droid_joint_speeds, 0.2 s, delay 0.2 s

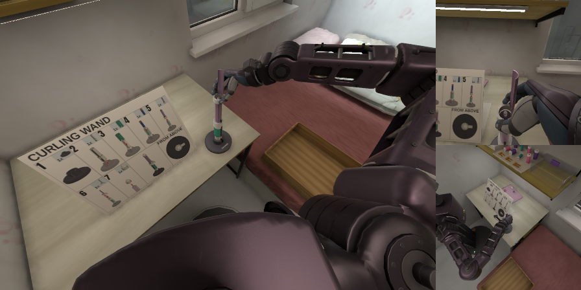R joints 109 62 -113 119 90 -30 58, 471 -92 1037, -14 60 -79, 97 23 0, 29, tips 13 17 105, 20 58 106, 5 59 106, -8 35 47, -18 35 43. Torso joints 656. Base. Camera 116 -16 1360, 49 -10 -87, -20 -98 0

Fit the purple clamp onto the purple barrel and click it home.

[0.02, 0.01, 0.03, 0.00, 0.04, -0.04, -0.02, 0.83, 0.000, 0.000, 0.000, 0.000, 0.000, 0.000, 0.000, 0.000, 0.000, 0.000, 0.000, 0.000, 0.000, 0.000, 0.000, 0.000, 0.000, 0.000, 0.00]
